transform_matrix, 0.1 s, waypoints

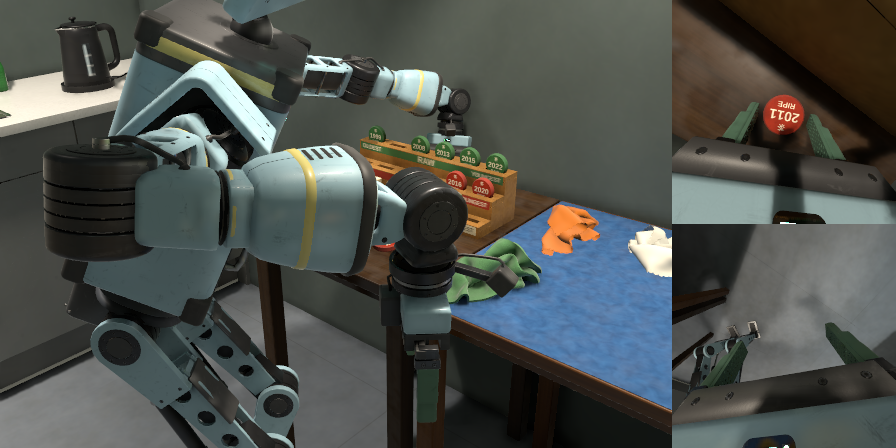R 336 -507 957, 0 0 -100, 0 -100 0, 110. L 519 567 775, -12 -28 -95, -93 38 0, 67. Base. Camera 261 -1139 1442, -2 91 -42, 100 1 -4
right matrix: 1.000 0.000 0.000 0.336 0.000 -1.000 0.000 -0.507 0.000 0.000 -1.000 0.957; gripper: 0.110
left matrix: -0.360 -0.926 -0.117 0.519 -0.881 0.378 -0.284 0.567 0.308 0.001 -0.951 0.775; gripper: 0.067
base: 0.000 0.000 0.000

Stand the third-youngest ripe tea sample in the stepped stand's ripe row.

left matrix: -0.359 -0.926 -0.117 0.519 -0.881 0.378 -0.283 0.567 0.307 0.001 -0.952 0.777
